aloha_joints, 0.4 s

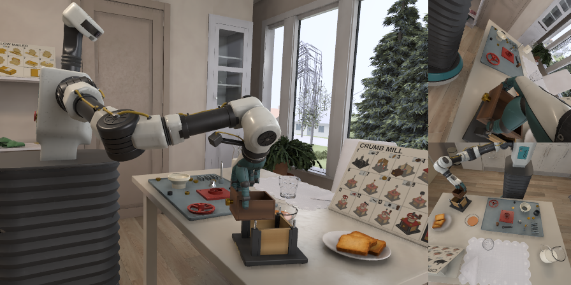R joints 27 71 71 103 -100 -81, 394 -564 901, 2 0 -100, 34 94 0, 78, tips 15 2 125, 24 95 125, 6 95 125, -10 42 56, -22 41 51. Torso joints 275. Base. Camera -40 -1203 1143, 47 87 -12, 88 -47 3
[0.466, 1.238, 1.248, 1.796, -1.739, -1.408, 0.81, 0.015, 0.002, 0.125, 0.024, 0.095, 0.125, 0.006, 0.095, 0.125, -0.010, 0.042, 0.056, -0.022, 0.041, 0.051, 0.275, 0.000, 0.000, 0.000]

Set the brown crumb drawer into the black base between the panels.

[0.460, 1.221, 1.239, 1.775, -1.732, -1.423, 0.66, 0.016, 0.025, 0.124, 0.023, 0.082, 0.126, 0.006, 0.083, 0.125, -0.011, 0.042, 0.056, -0.021, 0.040, 0.052, 0.275, 0.000, 0.000, 0.000]
